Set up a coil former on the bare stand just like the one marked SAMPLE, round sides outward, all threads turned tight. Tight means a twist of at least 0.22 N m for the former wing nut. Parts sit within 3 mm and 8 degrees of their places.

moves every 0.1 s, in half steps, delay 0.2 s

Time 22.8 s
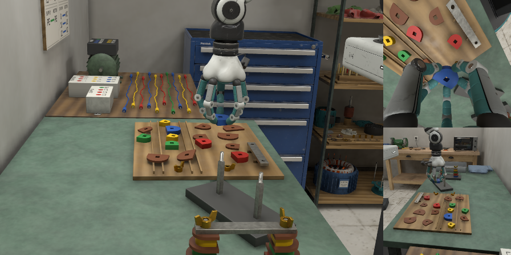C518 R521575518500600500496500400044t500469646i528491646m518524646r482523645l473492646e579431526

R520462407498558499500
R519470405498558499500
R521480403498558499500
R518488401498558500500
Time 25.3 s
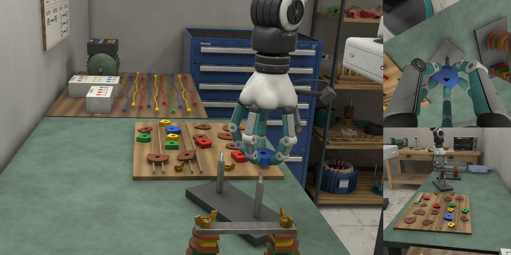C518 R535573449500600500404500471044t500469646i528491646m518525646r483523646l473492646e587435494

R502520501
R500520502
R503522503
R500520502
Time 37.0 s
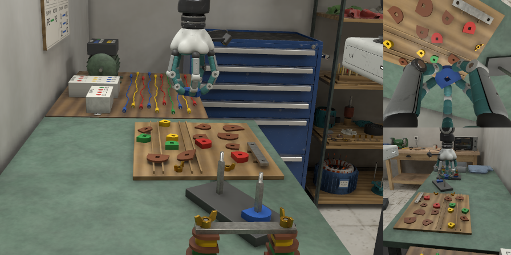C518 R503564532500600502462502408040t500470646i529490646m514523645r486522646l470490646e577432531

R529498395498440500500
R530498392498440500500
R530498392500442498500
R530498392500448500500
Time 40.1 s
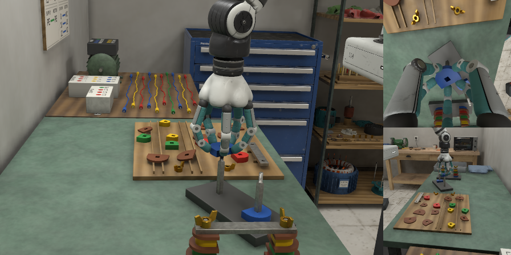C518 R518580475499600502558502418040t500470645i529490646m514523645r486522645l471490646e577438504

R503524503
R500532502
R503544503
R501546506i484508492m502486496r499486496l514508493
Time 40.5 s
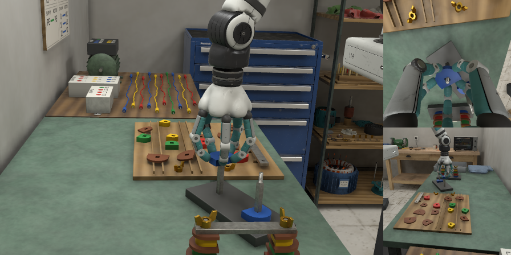C518 R518585474499600502558502418040t500470645i529491646m514524645r486523645l471490646e574440502

R503544505
R503544503
R503544503
R503532503
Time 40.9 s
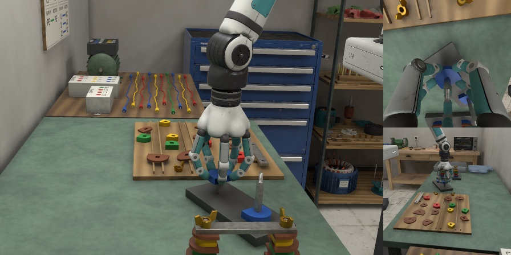C518 R518595474499600502558502418040t500471645i529491646m514524645r486523646l470491646e569446500

R503516503t500508497i488506495m498491497r500489497l511506495
Rt500503499i496502499m501496499r500496499l504502499
Rt500499500i501500500m501500500r500501500l499500500
R501498504
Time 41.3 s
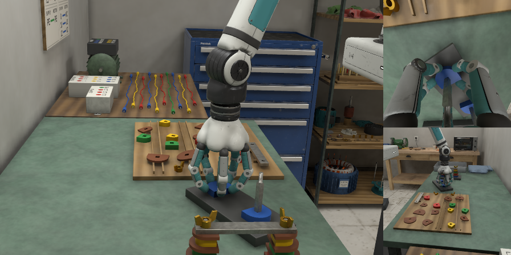C518 R518601474499600502558502418040t500471645i529491646m514525645r485523646l470491646e566451498

Rt500499500i501500500m501500500r499500500
Rt500499500m502500500r499500500l500500499
Rt500497500i503499500m503501500r497501500l498499500
Rt500495500i506498500m507505500r494505500l495498500
Rt500495501m508505500r492506500l495498500
Rt500496501l497499500
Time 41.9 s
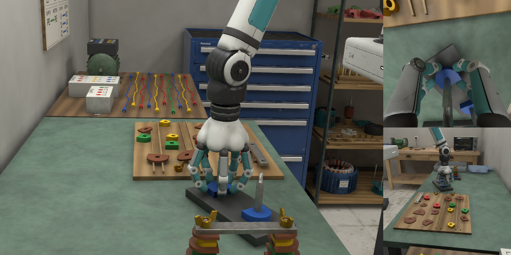C518 R518601475499600502558502418046t500468646i531491647m515527646r485526646l468490646e566451498

Rm502501501r497502501
hold
Rt500499500
Rr501499500
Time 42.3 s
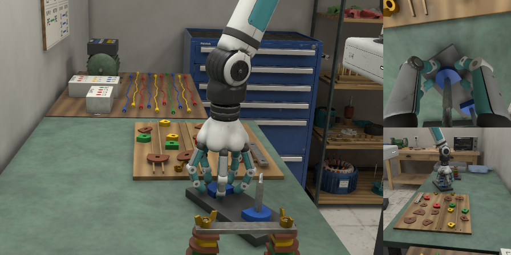C518 R518601475499600502558502418060t500463646i536489647m522531647r477531647l463489646e566451498

hold
R502494501t500498500i501499500m501501500r499501500l499499501
R502480501
R502460501t500499500i501499500
R502428501
R503400503
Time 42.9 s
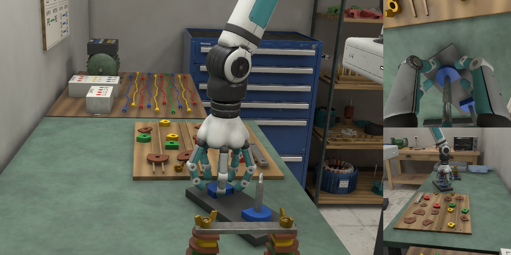C518 R518598475499600502558502418063t500460646i537488647m523532647r477532647l462488647e567450498

R503384512500506500500
R504384526500512498500
R509402557500518498500
R515430593500526498500
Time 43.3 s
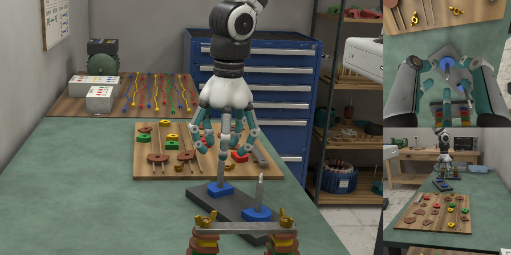C518 R519577476499600502555502417063t500460646i537488647m523532647r476532647l462488647e577438504

R518462615500532500500
R520486623500536500500
R521498625501538498500
R519500625501542498500
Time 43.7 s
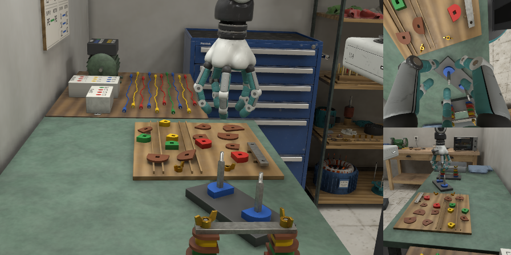C518 R522564496499600501537502407063t500460646i537488647m523532647r476532647l462488647e587427516

R519500625500544500500
R521500627500546502500
R521498627502546500500
R521500627502546500500
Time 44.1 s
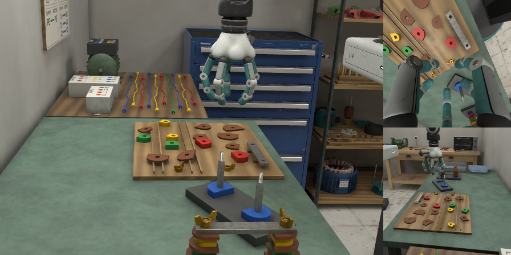C518 R526564523501600500506500400063t500460646i537488647m523532647r476532647l462488647e591424527

R519500625500548500500
R519502625500548502500
R519510625502546501500
R520520623502544500500
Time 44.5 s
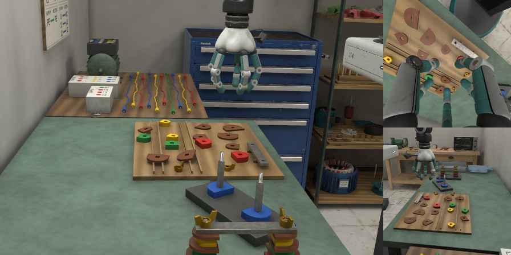C518 R530564551501600499470500405063t500460646i537488647m523532647r476532647l462488647e593423537

R519536619502542500500
R518550615502538500500
R516568603502534500500
R514580587502532501500
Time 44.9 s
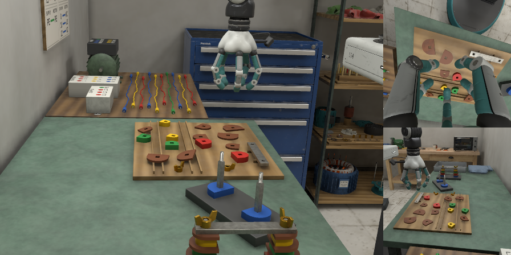C518 R534570577500600499441500419063t500460646i537488647m523532647r476532647l462488647e591426548

R510584559502526501500
R506576536502518500500
R504554516502510500500
R503530505502506501500
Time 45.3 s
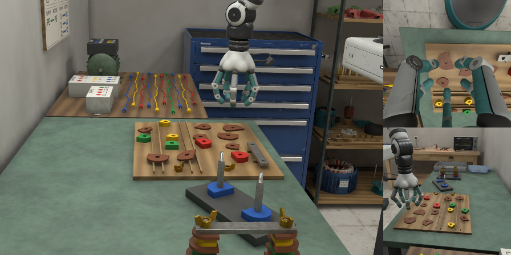C518 R536587593500600499425500434063t500460646i537488647m523532647r476532647l462488647e582436562

R502512500
hold
hold
hold
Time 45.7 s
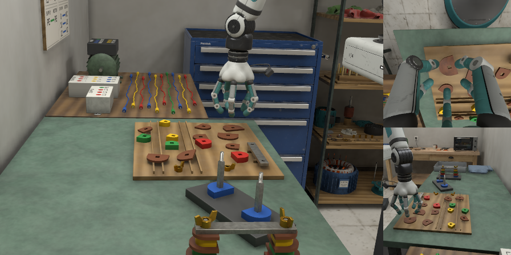C518 R536593594500600500423500437063t500460646i537488647m523532647r476532647l462488647e578441566

hold
hold
R501498498
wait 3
R502516500
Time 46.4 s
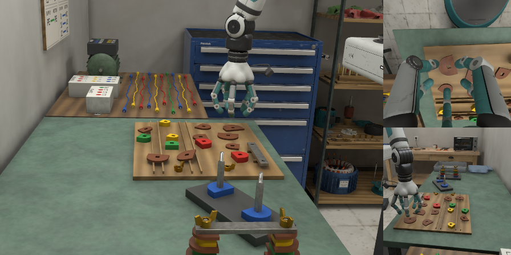C518 R536593594500600500423500437063t500460646i537488647m523532647r476532647l462488647e577441566

R502532500
R500538500
R500534500
R502528500
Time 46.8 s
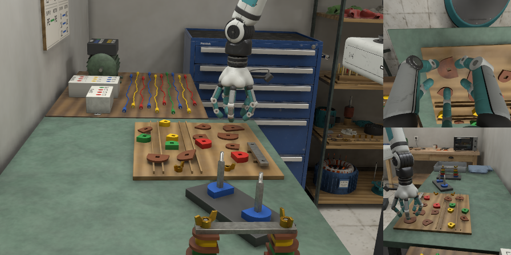C518 R536598594500600500423500437063t500460646i537488647m523532647r476532647l462488647e575444567

R502522500
R502516500
R502508500
R502502500
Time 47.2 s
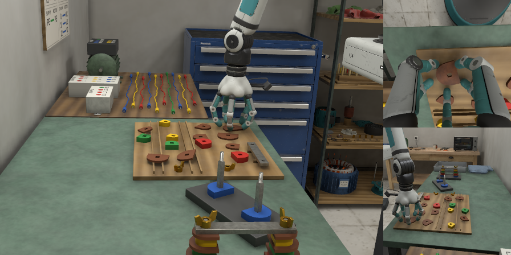C518 R536604594500600500423500437063t500460646i537488647m523532647r476532647l462488647e572448570

hold
R504500499t500501500i498501500m499498500r502498500l503501500
Rt500505500i495502500m497495500r504495500l506502500
hold
Rt500505500i495502500m497495500r504495500l506502500
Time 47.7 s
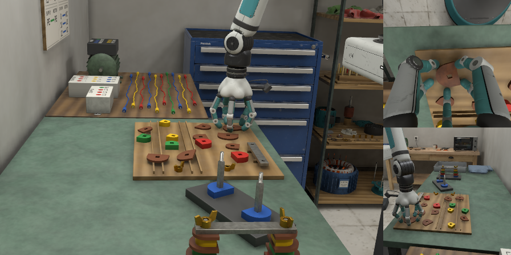C518 R536605594500600500423500437062t500461646i536488647m523531647r477532647l464488647e571449570

Rt500505501i495502500m496495500r504495500l506502500
R502500500t500499500i499500499m499500499r501499499l506502499
Rt500502499i496501498m496496498r504495498l505502498
Rt500506497i492502497m494493496r506491496l508503496
Rr506492497
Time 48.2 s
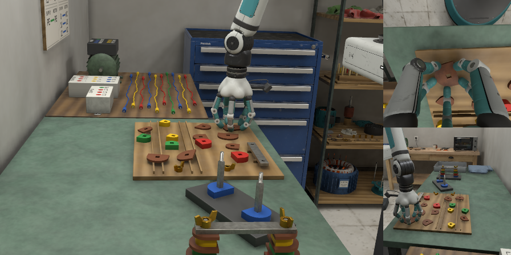C518 R536604594500600500423500437053t500465647i532490647m520527647r480528647l470490647e571449570

hold
Ri492502497m493494497r505494497l507503497
R502500500t500503499i491502497m493493497l508503497
R502498500t500504499i490502496m492492496r506492496l510504496
R502496500i489502496m491491496r507491496l511504496
R502494500t500506498i488502495m490491495r508491495l512505495
R502492500t500507497i487502495r509490495l513506494
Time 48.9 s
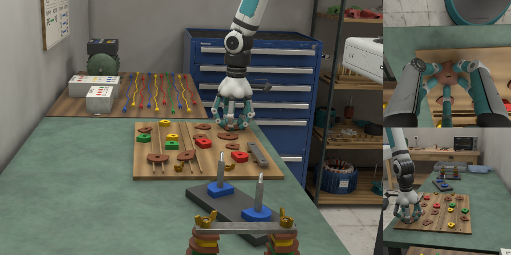C518 R536604594500600500423500437045t500470645i529492646m520523646r482524646l472490646e572449570

R502490500m490491495
R502486500
R502480500m489492494r509490494
R502474500
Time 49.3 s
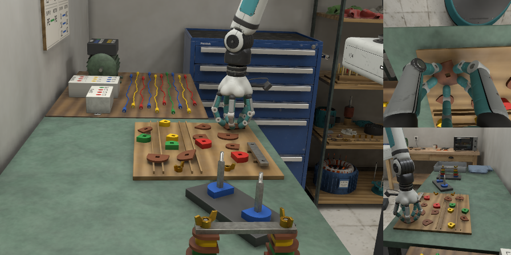C518 R536603594500600500423500437044t500470645i528494645m520521646r481523646l472490646e572448570

R502468500
R502466500
R502468500
R502480500
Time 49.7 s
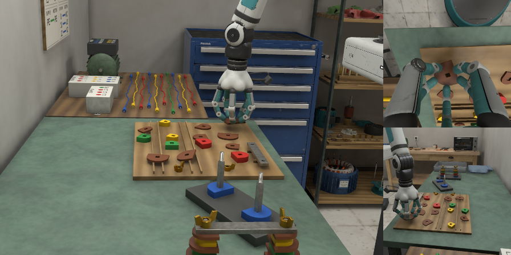C518 R536598594500600500423500437043t500470645i528495645m520520645r481523646l472490646e575444568

R502492500
hold
hold
R501480498
R501458494500498500500
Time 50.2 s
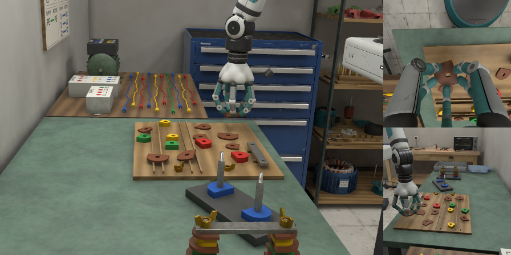C518 R536594594500600500423500437043t500470645i528495645m520520645r481523646l472490646e577442566

R497434476
R494416456498498500500
R488412431498496500500
R484422411500496500500
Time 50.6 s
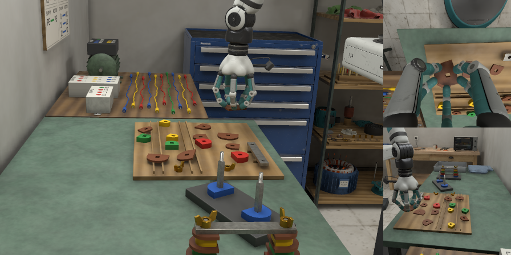C518 R536585592500600500423500436043t500470645i528495645m520520645r481523646l472490646e581436562

R480438396500494500500
R480452388500494498500
R479468384498494499500
R478482380498494500500
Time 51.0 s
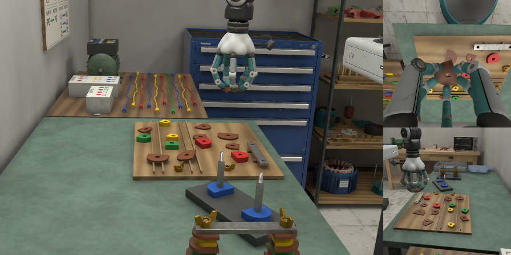C518 R532569574499600501425500433043t500469645i528495645m520520645r481523646l472490646e590426548

R478492378498494500500
R477498376498494500500
R478500378498494500500
R478500378498494500500
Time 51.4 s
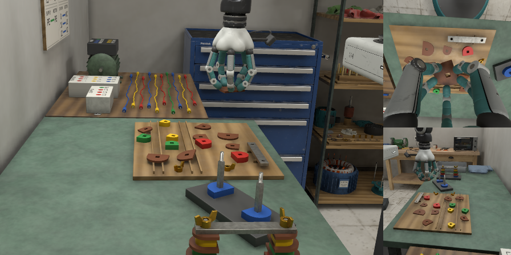C518 R527564547500600501428501430043t500469645i528495645m520520645r481523646l472490646e592423537

R476500378498494500500
R476500378498494500500
R478500378498494500500
R478500378496494501500
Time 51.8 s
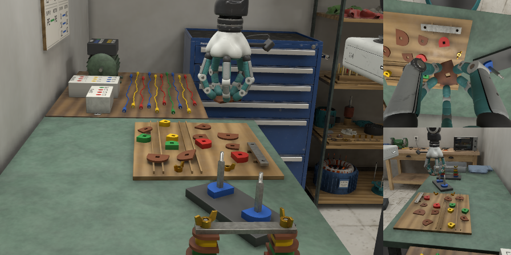C518 R522564520500600501432501427043t500469645i528495645m520520645r481523646l472490646e589425527

R478500378
R477500384498496500500
R481500400
R485500419498498500500
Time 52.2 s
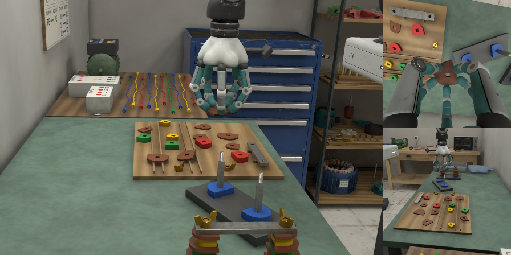C518 R517564493500600500434500425043t500469645i528495645m520520645r481523646l472490646e585428516

R490500447
R496498472498498500500
R500498490
hold
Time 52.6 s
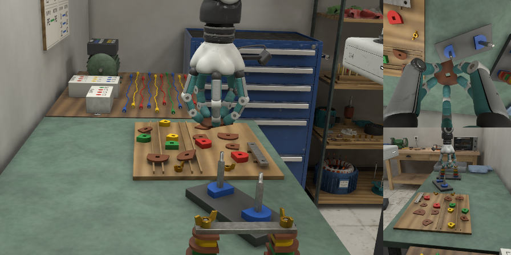C518 R513564475500600501436500423043t500469645i528495645m520520645r481523646l472490646e581433508

hold
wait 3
R501498504
R501498506
hold
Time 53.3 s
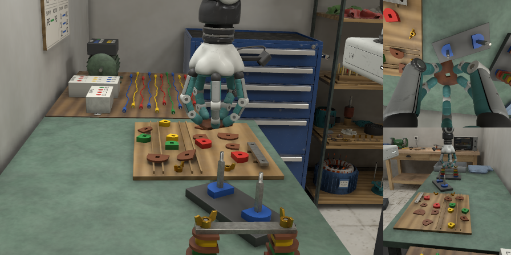C518 R513564473500600500436500423043t500469645i528495645m520520645r481523646l472490646e581433507

hold
hold
R511510504
R522522507
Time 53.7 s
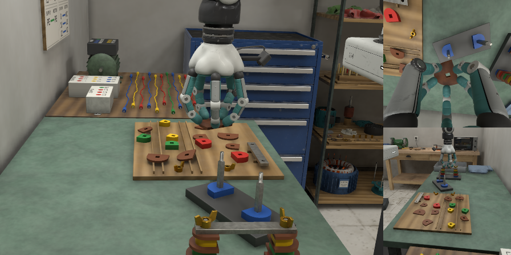C518 R513564474500600500436500423043t500469645i528495645m520520645r481523646l472490646e581433507

R522528507
R518528506
R513528505
R509528504
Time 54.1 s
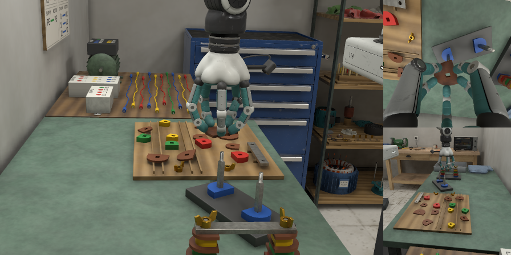C518 R516569474500600500436500423043t500469645i528495645m520520645r481523646l472490646e581433507

R505526503
R503526503
R503524503
R502522501
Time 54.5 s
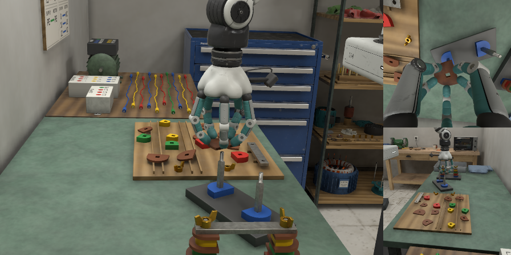C518 R518576475500600500436500423043t500469645i528495645m520520645r481523646l472490646e578436505

R500520502
R503526503
R503536503
R503544503
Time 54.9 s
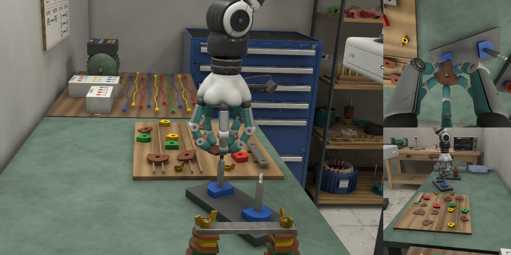C518 R518579475500600500436499423043t500468646i528495645m521518644r481522645l471489647e576438504

R503548503i494499498m495498499l503501499
R504546501t500506498i496501499m498498500r507493497l503500500
R506552501t500504500i498501500m499499501r505498500
R506552499t500503500i499502500r504499500l501500501
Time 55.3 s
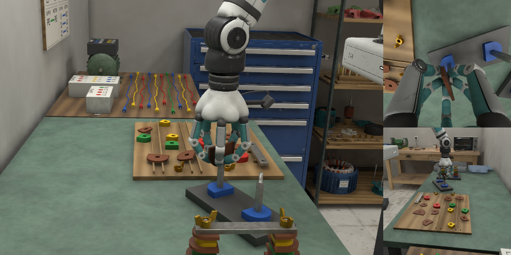C518 R517588475500600500436500423025t500475643i517494641m510514640r486514641l485495641e572442503

R504536499t500504499i497502499m499496499r505498499l502501500
R504518499t500505498m499496499r506497498l502501499
R506508499t500500499i502501501m503501501r502503500l496499501
Rt500490502i515497504m510511504r494513503l483494505
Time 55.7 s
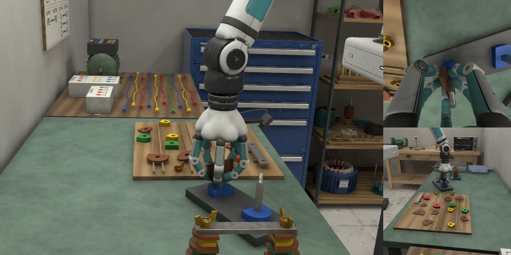C518 R517597475500600500436500423023t500476644i516493641m509515642r486513642l487496641e567448500

Rt500483503i523495505m515518505r490520504l475492506
Rt500483503i520494504m513516504r490520504l479493504
Rt500487502r493516503
Rt500496501r497506501
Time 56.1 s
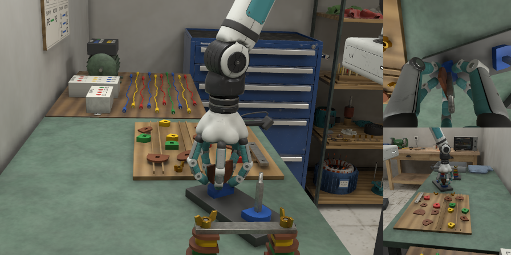C518 R518598475500600500436500423051t500464646i531490646m519526646r480526645l469490646e567449500

Rt500501500r500501500
hold
Rr501498500
Rr500499500
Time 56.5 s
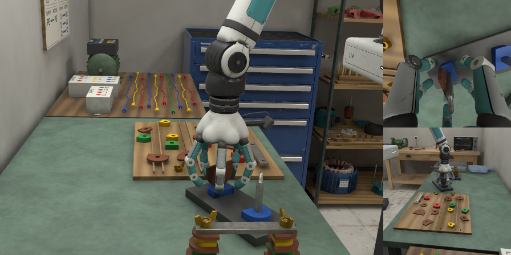C518 R518598475500600500436500423068t500458647i539487647m524533647r475535647l461487647e567449500

hold
hold
hold
R500498502
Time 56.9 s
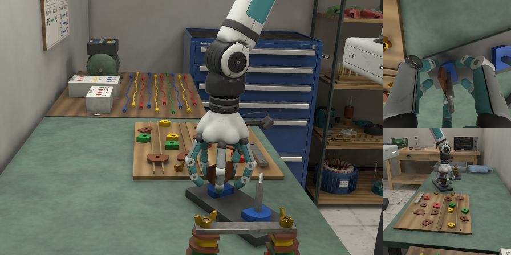C518 R518598475500600500436500423066t500459647i539487647m524533647r476534647l461487647e567449500

Rt500497500i503499500m502503500r498502500l497499500
Rt500494500i506498500m504506500r496505500l493498500
Rl494498500
hold
hold
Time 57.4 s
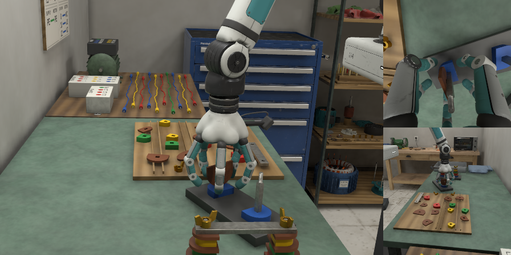C518 R518598475500600500436500423075t500455647i543486647m526537647r473537647l457486647e567449500

hold
R502494501
R502490501
R502480501
R500468502
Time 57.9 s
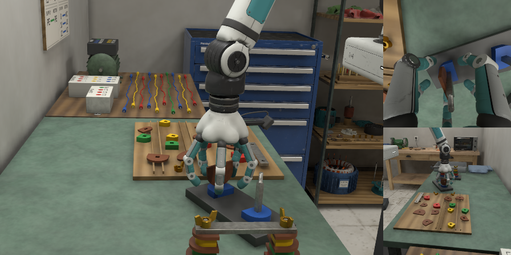C518 R518597475500600500436500423079t500453647i545485647m528539647r472539647l455485647e567449500

R500454502
R502442501
R502436501
R502436501
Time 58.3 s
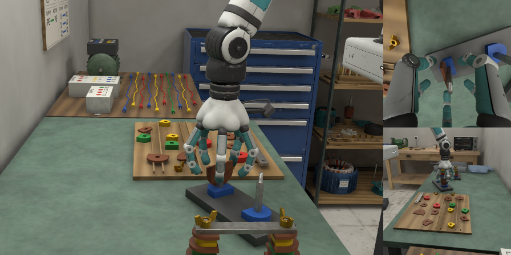C518 R518589475500600500436500423079t500453647i545485647m528539647r472539647l455485647e570444501

R501444504
R500456502
R500472502
hold
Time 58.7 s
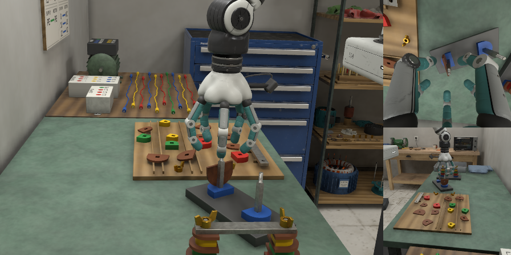C518 R518577475500600500436500423079t500453647i545485647m528539647r472539647l455485647e577437505

R502496501
hold
hold
Rt500497500i504499501m501502500r499502500l496499501
Rt500487503i516495502m507510503r493510503l484495502
